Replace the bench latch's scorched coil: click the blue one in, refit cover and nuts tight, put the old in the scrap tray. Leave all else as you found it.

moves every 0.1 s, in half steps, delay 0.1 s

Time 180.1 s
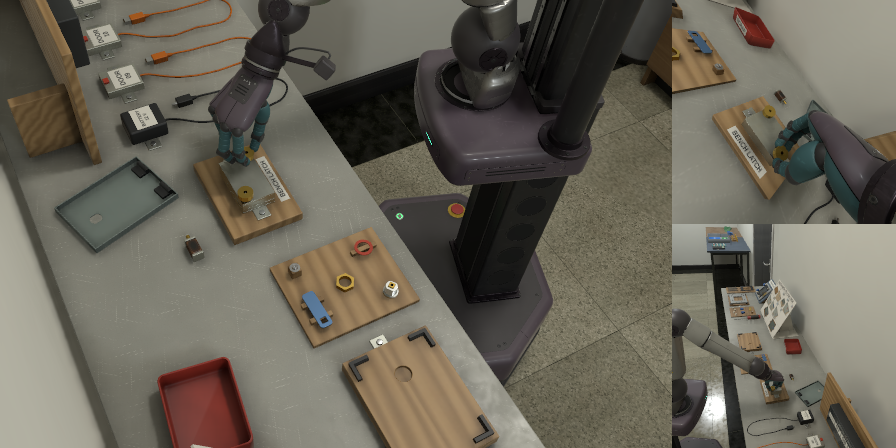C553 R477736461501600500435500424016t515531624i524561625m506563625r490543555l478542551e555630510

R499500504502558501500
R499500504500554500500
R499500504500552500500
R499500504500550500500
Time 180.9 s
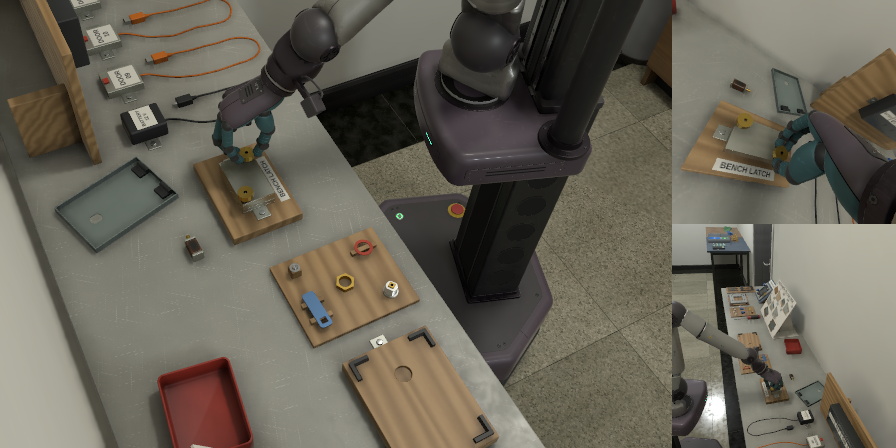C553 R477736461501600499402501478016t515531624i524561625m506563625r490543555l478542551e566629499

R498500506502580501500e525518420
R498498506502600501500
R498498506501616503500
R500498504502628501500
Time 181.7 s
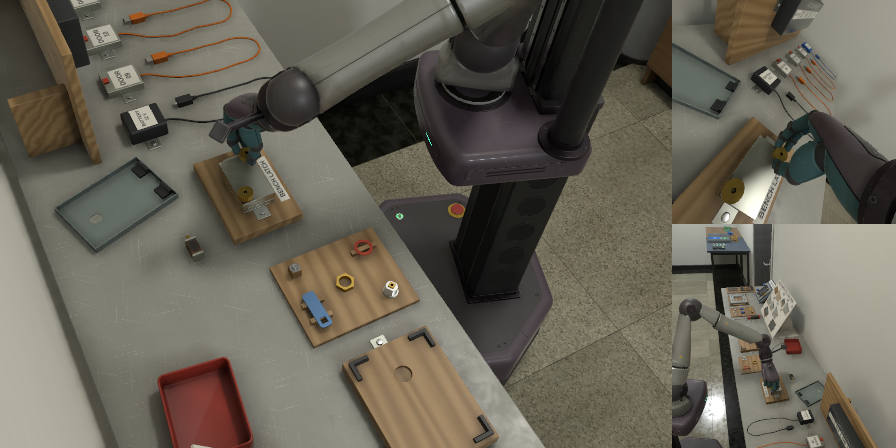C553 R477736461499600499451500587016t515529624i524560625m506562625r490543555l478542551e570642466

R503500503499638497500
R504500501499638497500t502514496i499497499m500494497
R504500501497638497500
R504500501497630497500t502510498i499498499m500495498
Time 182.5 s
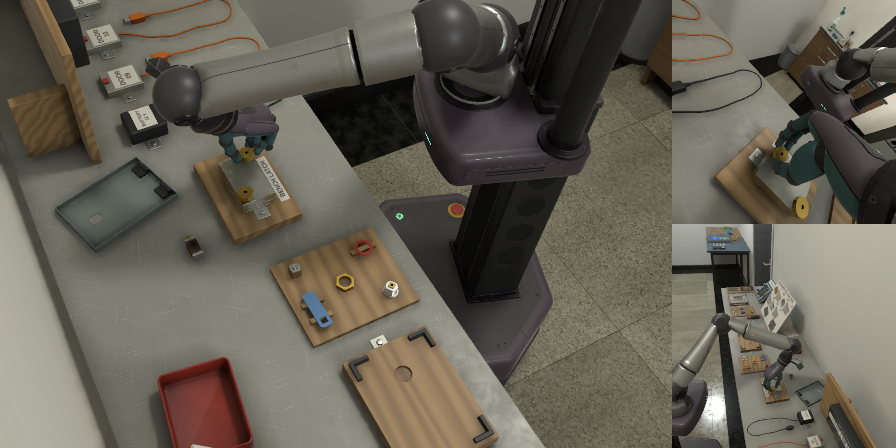C553 R477736462500600501571500570019t514528624i524561625m506564625r490543555l478542551e544663451

R504500500498380499500
R502498501500366500500t500498500i500504500r500499501l500499501
R501498503501362498500i500503500r500499502
R502498501503362499500t501500500m500501500r500498506l501498505
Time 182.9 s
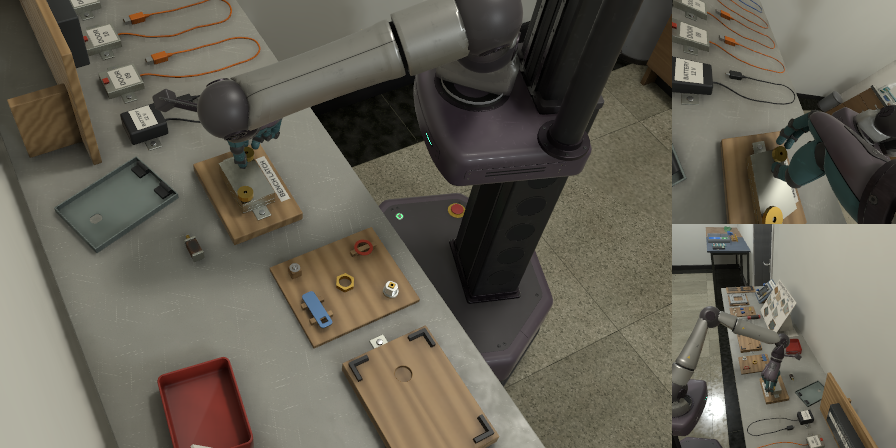C553 R477736462499600499512501599028t514524624i524567625m506568625r490543556l478541551e556656452

R502500501502362501500i500502500r500499504l501499504
R502500501500362500500r500498507l501499506
R502500501500362500500
R504500500500362500500i500500501r500499504l501499504
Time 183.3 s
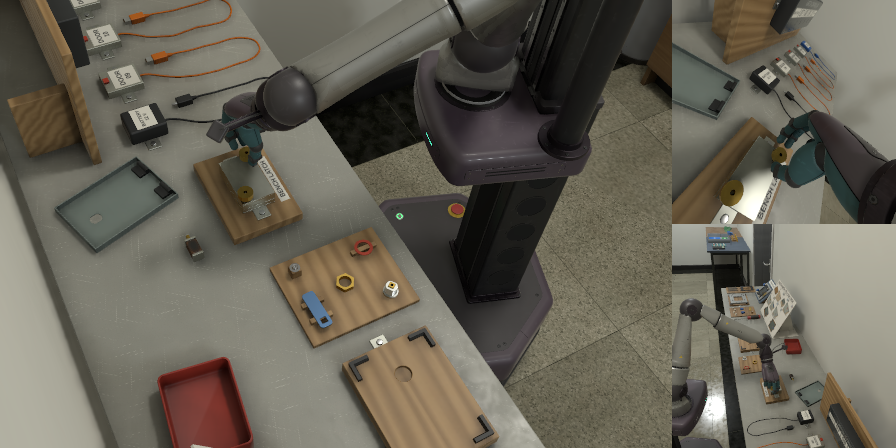C553 R477736462500600500435500576029t515525624i524569625m506569625r490540563l478540557e569643465

R505502498500370500500l500500502
R504502500500380500500l500500501
R504500500499398502500r500500501
R502498501497420501500
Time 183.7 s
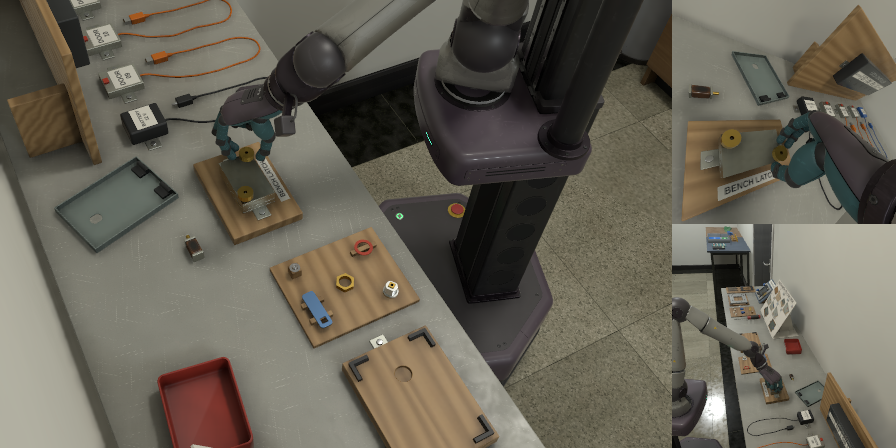C553 R477737461501600501401501510029t515524624i524569626m506569625r490540565l479539559e570632486

R501496503497438501500
R499496502497448501500
R500496504499452502500
R500498504499452502500
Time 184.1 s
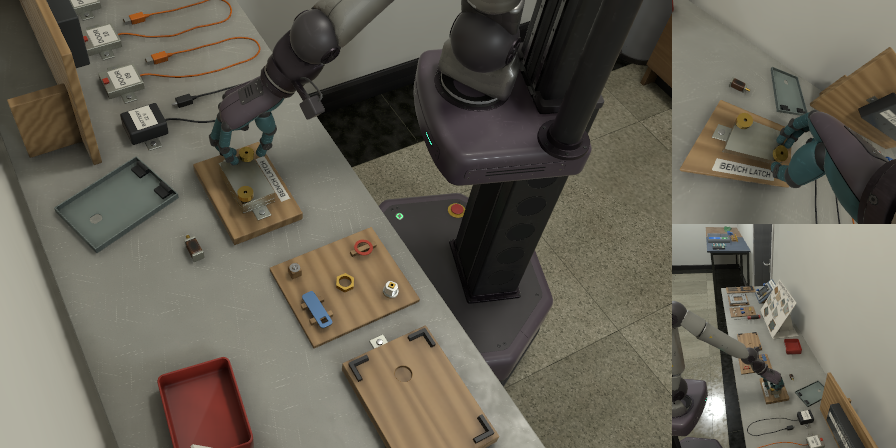C553 R477737461501600500404501472029t515524624i524569626m506569625r490540566l479539559e566630499

R501498503500450500500
R501498503500450500500
R501498503500448500500
R501498503497446501500
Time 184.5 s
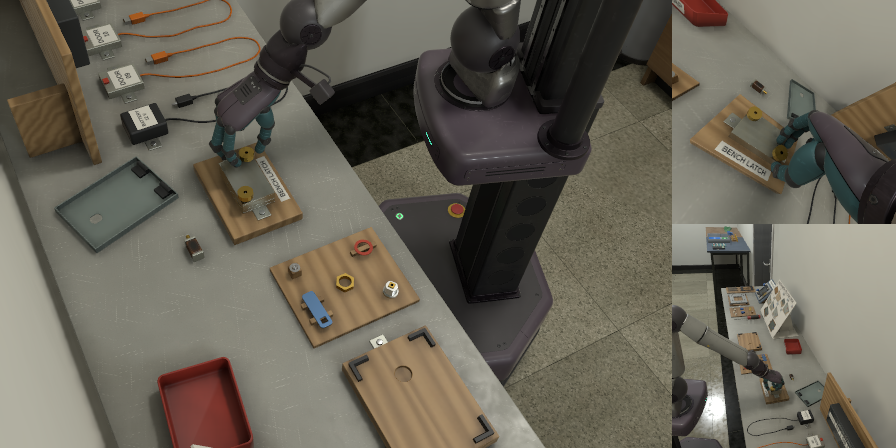C553 R477736462501600501416501446029t515524624i524569626m506569625r490540566l479539559e562629507

R499498502497446501500
R500496500497432501500e460508521
R500498500500410500500
R500496500500386500500
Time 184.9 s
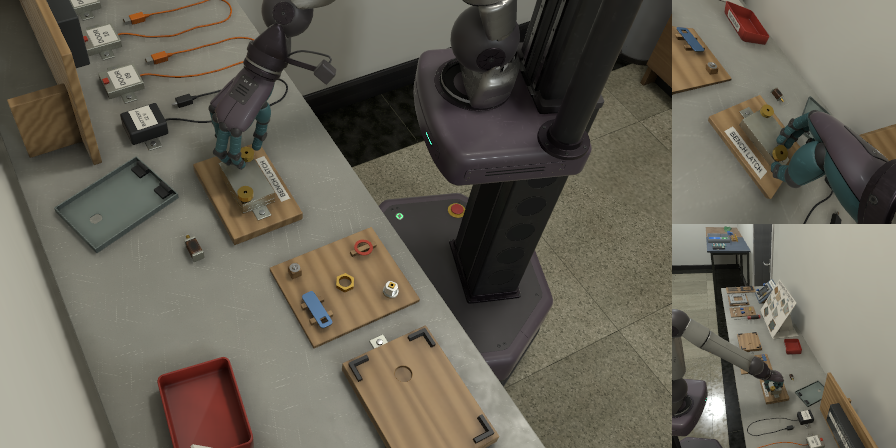C553 R477736461500600500441501419029t515524624i524569626m506569625r490540566l479539559e556630512

R499498502497372501500
R500498504498366499500
R502500505498364499500
R502500505500364500500
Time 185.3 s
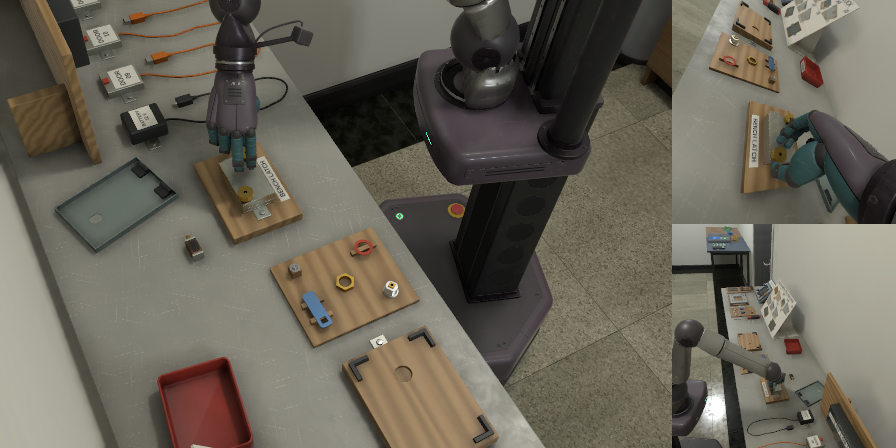C553 R477736461500600500512500401029t515524624i524569626m506569625r490540566l479539559e541635515

R502502505500364500500
R500502504500362500500e410562467
R500502504503362499500
R501500503503362499500t500504500i500494499m500496500
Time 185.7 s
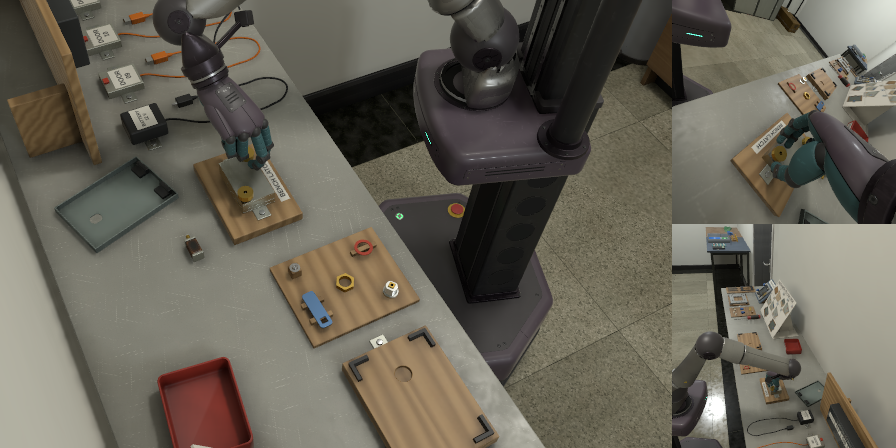C553 R477736461500600499581499442029t515524624i524569626m506569625r490540566l479539559e524645514

R501500503504364501500i500494499
R501500503502384501500t500504500i500495500m500496500
R500500500502426501500t500504500i500497500m500496500
Rt499500500i500501500m500501500
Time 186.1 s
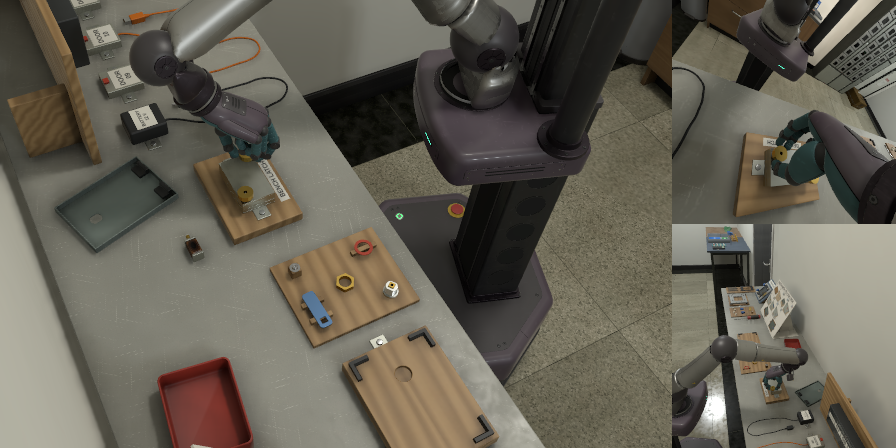C553 R477736462500600499599500513021t515528624i524563625m506565625r490540566l479539559e515653506

Rt500505498i499499499m500499499r500500499l500500499
Rt500510497i499496498m500497498r500500497l500500497
Rt501513496i499494498m500495498l501500497
R503498503502506501500t501508498i500496499m500497499r500500497
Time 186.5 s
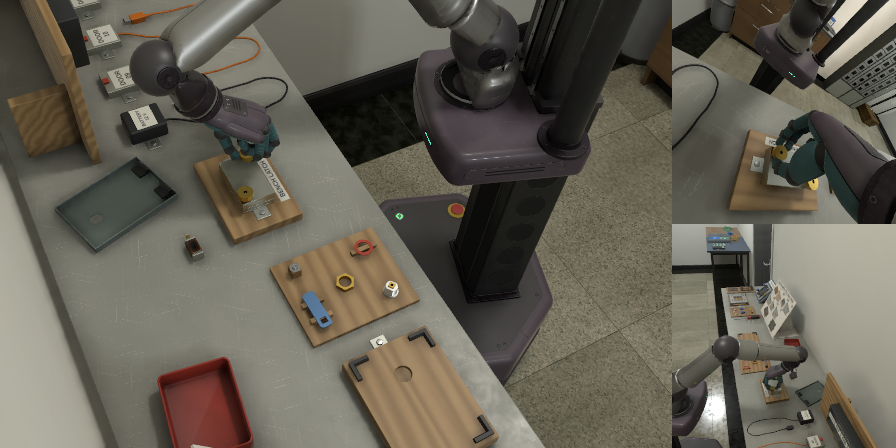C553 R477736461500600500598500521018t515530624i523563625m506563624r490540564l478539558e514654504

R503498503502542501500m500498500r500500497l501501498
R503498503500586500500l501500498
R503498503500618500500r500500497l500500498
R503498503500632500500t501510498i499496499m500497499r500500497l500500498
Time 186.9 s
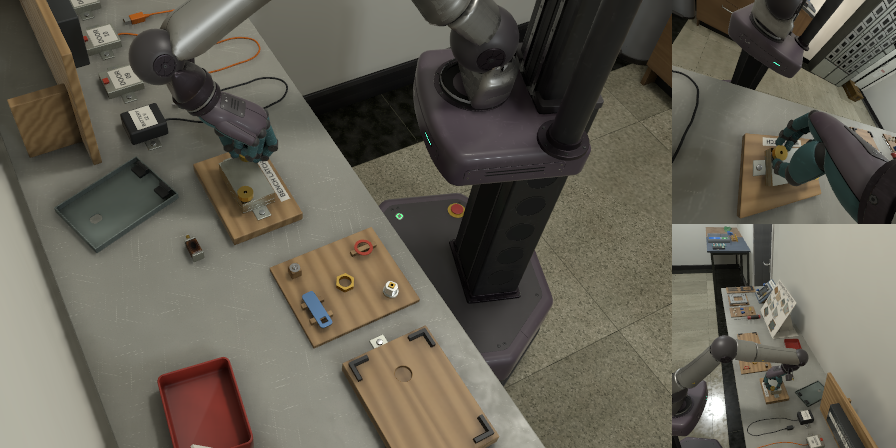C553 R477736461500600500600500491018t515530624i524562625m506563624r491540561l479540555e515653506

R502498501500636500500t502511497m500496498l500500498e563446542
R502498501498638499500t502512497i499496499r499501498l500501498
R502498501497638501500t503513497i499495499m500495499r499501498l500501498
R502498501499638502500m500495499
